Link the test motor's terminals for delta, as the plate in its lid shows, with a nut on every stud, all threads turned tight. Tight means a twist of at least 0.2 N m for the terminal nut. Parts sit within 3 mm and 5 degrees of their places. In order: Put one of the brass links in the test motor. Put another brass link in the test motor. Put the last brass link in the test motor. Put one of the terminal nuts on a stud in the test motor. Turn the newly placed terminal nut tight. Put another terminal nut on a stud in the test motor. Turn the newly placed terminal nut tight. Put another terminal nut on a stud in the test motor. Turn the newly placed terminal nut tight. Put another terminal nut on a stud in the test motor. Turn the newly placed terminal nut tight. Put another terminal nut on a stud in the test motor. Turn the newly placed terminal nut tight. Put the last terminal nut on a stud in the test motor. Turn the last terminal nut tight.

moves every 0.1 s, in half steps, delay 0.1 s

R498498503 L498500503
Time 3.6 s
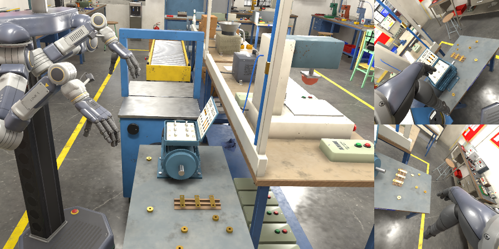C525 R436626483500600500595500469096t515488623i521606624m504606625r487607622l472604602e355627482 L434601588500600500405500531096t515512623i521394624m504394625r487393622l472396602e352588568

Le510512499
Le522522498
hold
hold
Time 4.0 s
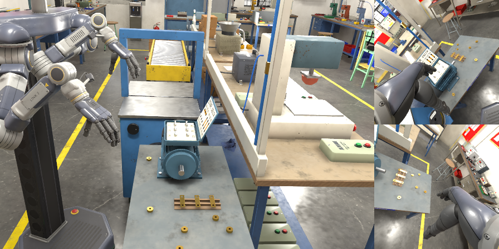C525 R436626483500600500595500469096t515488623i521606624m504606625r487607622l472604602e355627482 L434602588500600500405500531096t515512623i521394624m504394625r487393622l472396602e354591568

hold
hold
B501499503
B503496511
B507492523
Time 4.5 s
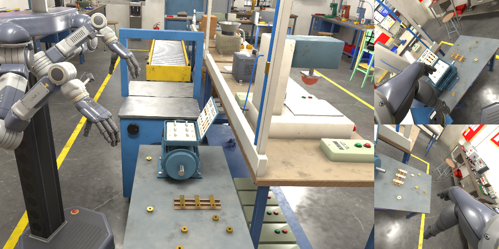C525 R436626483500600500595500470096t515488623i521606624m504606625r487607622l472604602e355627482 L434602588500600500405500531096t515512623i521394624m504394625r487393622l472396602e355591568

B510487536
B514484547
B516481556
B519478564
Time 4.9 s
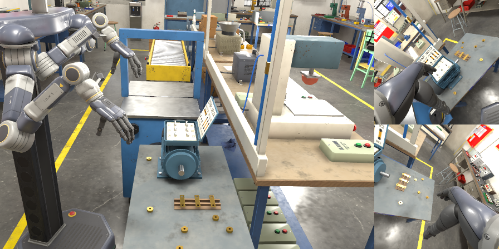C525 R449626487500600500598500479096t515488623i521606624m504606625r487607622l472604602e369627478 L437601591500600500402500521096t515512623i521394624m504394625r487393622l472396602e360591563

B521476570
B522475574
B522475576
R498498503 B523475576
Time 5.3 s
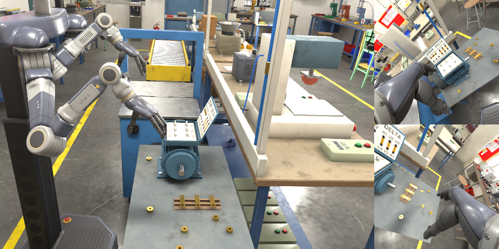C525 R475626499500600500600500500096t515488623i521606624m504606625r487607622l472604602e399627473 L441602598500600500400500500096t515512623i521394624m504394625r487393622l472396602e372591555

B522475573
B521476569
B519479563
B516482555
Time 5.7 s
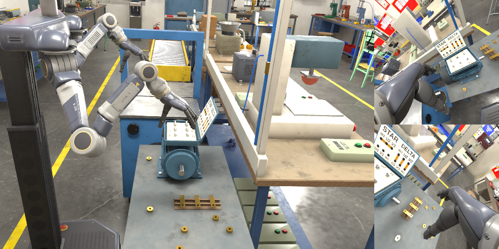C525 R500626518500600500597500523096t515488623i521606624m504606625r487607622l472604602e431627476 L445602607500600500403500478096t515512623i521394624m504394625r487393622l472396602e386591549

B512485545
L494498503 B509488534
B506492523
B503496511
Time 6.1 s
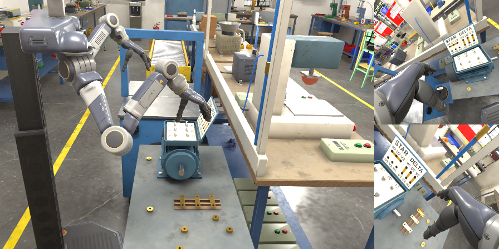C525 R513626532500600500593500536096t515488623i521606624m504606625r487607622l472604602e450627481 L446602613500600500407500464096t515512623i521394624m504394625r487393622l472396602e396591547

hold
hold
hold
hold
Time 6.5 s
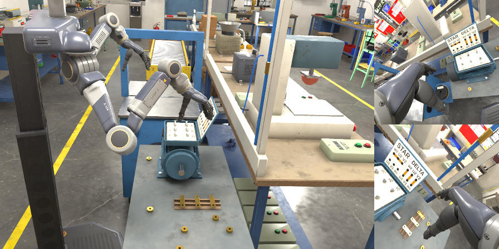C525 R514626534500600500593500538096t515488623i521606624m504606625r487607622l472604602e453627482 L445601613500600500407500462096t515512623i521394624m504394625r487393622l472396602e397591547

hold
R499502502 L497502501
R497512501e500514500 L497514501e500514500
R496528500e500532500 L495530502e500532500
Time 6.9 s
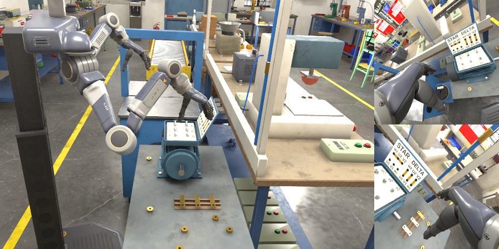C525 R514626534500600500593500538096t515488623i521606624m504606625r487607622l472604602e452627482 L445602613500600500407500462096t515512623i521394624m504394625r487393622l472396602e397591547

R495542502e500542500 L496542503e500544500
R497544501e498544499 L497544501e500546500
R499538502e502540501 L497540501e502542501
R497526501e504530500 L497528501e503530499
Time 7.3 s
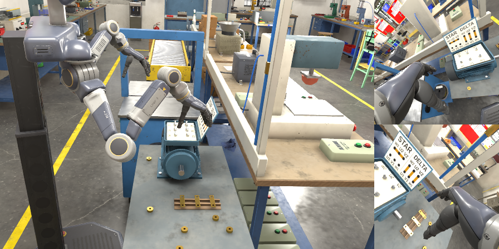C525 R514635534500600500593500538096t515488623i521606624m504606625r487607622l472604602e452636482 L445610613500600500407500462096t515512623i521394624m504394625r487393622l472396602e397600547

hold
hold
R496498503
hold
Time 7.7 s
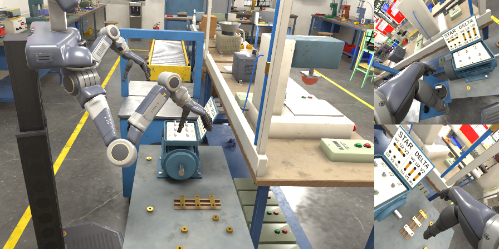C525 R514638534500600500593500538096t515488623i521606624m504606625r487607622l472604602e453640482 L445614613500600500407500462096t515512623i521394624m504394625r487393622l472396602e397604547

hold
hold
Re500480475
Re502460451
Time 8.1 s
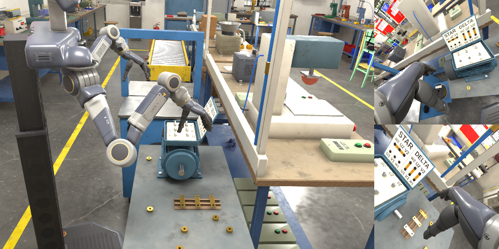C525 R514638535500600500592500538096t515488623i521606624m504606625r487607622l472604602e452640482 L445614613500600500407500462096t515512623i521394624m504394625r487393622l472396602e397604547

Re501450445
Re499448449
Re499442452
Re499440453
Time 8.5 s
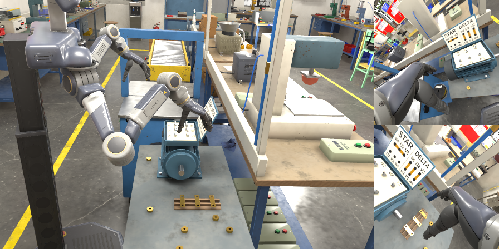C525 R514638534500600500593500538096t515488623i521606624m504606625r487607622l472604602e452630471 L445614613500600500407500462096t515512623i521394624m504394625r487393622l472396602e397604547

Re498458471
hold
hold
hold
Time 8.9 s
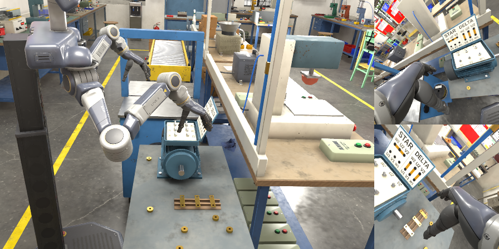C525 R514638534500600500593500538096t515488623i521606624m504606625r487607622l472604602e452621464 L445614613500600500407500462096t515512623i521394624m504394625r487393622l472396602e397604547

hold
Rm500499500
Ri498500500m500488501r500494501l500499500
Ri496500500m500457488r500467498l502482507
Ri495500500m502442464r502438474l505451500
Rm502456455r502445453l507438474
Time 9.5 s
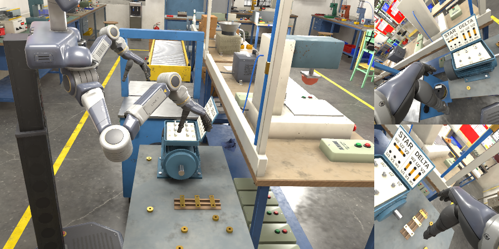C525 R514638534500600500593500538094t515488623i519606624m504589625r487596623l472600604e452621464 L445614613500600500407500462096t515512623i521394624m504394625r487393622l472396602e397604547

Ri498500500m502480465r503469452l505456455
Rr501493472l503484459
Rm500498493r500499491l500499480
Rm500500496r500500498l500501494
